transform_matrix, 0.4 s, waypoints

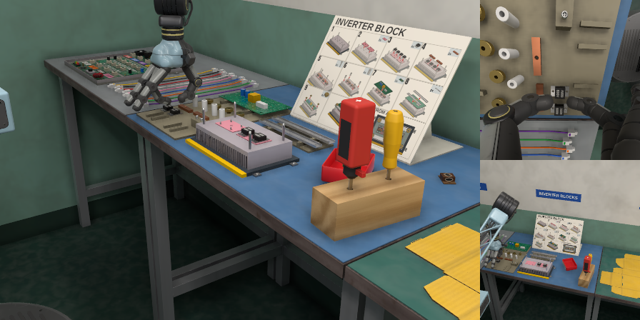R 650 58 34, -3 0 -100, -99 10 3, 22, tips 0 -23 158, 30 124 157, 0 21 160, -30 123 158. Base. Camera -87 -1140 457, 58 71 -40, 78 -63 0
matrix: -0.102 -0.994 -0.031 0.650 -0.995 0.102 0.000 0.058 0.003 0.031 -1.000 0.034; gripper: 0.022; thumb: 0.000 -0.023 0.158; index: 0.030 0.124 0.157; middle: 0.000 0.021 0.160; ring: -0.030 0.123 0.158
base: 0.000 0.000 0.000

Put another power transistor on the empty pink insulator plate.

matrix: -0.102 -0.994 -0.031 0.650 -0.995 0.102 0.001 0.059 0.002 0.031 -1.000 0.013; thumb: 0.000 -0.024 0.158; middle: 0.000 0.022 0.160; ring: -0.030 0.126 0.156
